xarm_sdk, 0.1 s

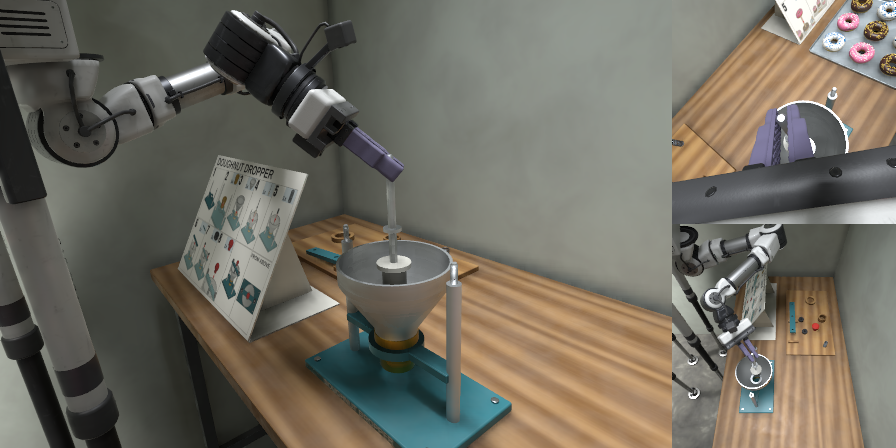R 407 -470 304, 36 -66 -66, -87 -49 1, 9. Base. Camera -11 -739 399, 72 62 -31, 63 -77 -8
arm.set_servo_cartesian([406.8, -470.5, 303.7, 179.0, -48.9, -60.0])
arm.set_gripper_position(69)
base.move(0.0, 0.0, 0.0)

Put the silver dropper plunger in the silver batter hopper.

arm.set_servo_cartesian([398.4, -474.8, 282.3, 178.9, -48.6, -59.9])
arm.set_gripper_position(4)
